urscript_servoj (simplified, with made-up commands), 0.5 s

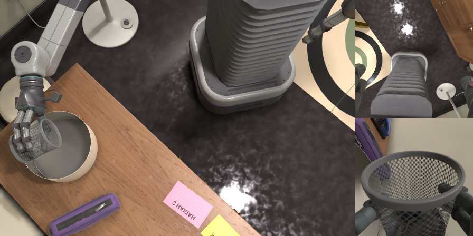R joints -26 46 39 76 -31 32 93, 465 -790 171, 99 -9 -12, 10 -20 97, 66, tips 0 -42 145, 12 41 147, -12 42 147. L joints 124 16 -92 89 -63 96 -16, 412 -49 394, 0 0 -100, 0 -100 0, 126, tips 0 75 145, 12 -74 147, -12 -74 147. Torso joints 258. Camera 715 -461 1080, -26 5 -96, 20 98 -1
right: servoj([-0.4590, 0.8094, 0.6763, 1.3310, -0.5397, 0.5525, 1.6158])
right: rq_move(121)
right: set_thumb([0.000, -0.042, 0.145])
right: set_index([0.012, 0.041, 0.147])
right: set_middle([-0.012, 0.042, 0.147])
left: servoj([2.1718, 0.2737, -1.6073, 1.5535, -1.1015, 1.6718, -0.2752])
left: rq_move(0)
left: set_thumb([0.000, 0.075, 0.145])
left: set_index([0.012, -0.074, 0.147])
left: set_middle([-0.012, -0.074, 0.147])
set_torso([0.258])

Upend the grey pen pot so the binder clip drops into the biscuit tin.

right: servoj([-0.3155, 0.7218, 0.7483, 1.2803, -0.8215, 0.6631, 0.8367])
right: rq_move(151)
right: set_thumb([0.000, -0.023, 0.142])
right: set_index([0.012, 0.022, 0.144])
right: set_middle([-0.012, 0.022, 0.144])
left: servoj([2.1704, 0.2740, -1.6082, 1.5544, -1.1021, 1.6705, -0.2752])
